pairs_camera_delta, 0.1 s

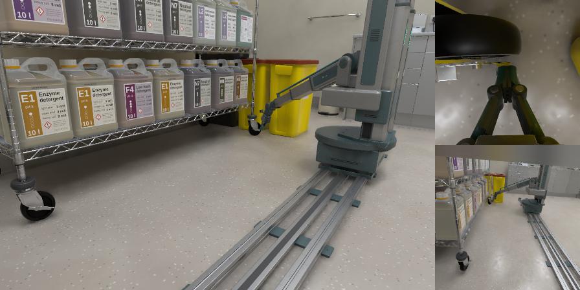R 391 -147 2552, -21 74 63, 89 -12 44, 0. Base. Camera 655, 1 -96 -28

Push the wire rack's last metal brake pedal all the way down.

position x=+0 y=+17 z=+5 rotation rx=-0.5 ry=-0.1 rz=-0.1 grip=+1 | base forward=+0 left=+0 turn_left=+0.0
